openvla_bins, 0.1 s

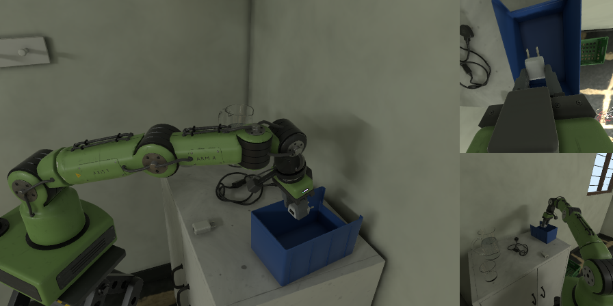R 160 132 820, 22 72 66, 48 51 -71, 35. Camera 674, 0 -86 -50

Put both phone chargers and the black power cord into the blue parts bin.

128 144 137 128 128 128 78
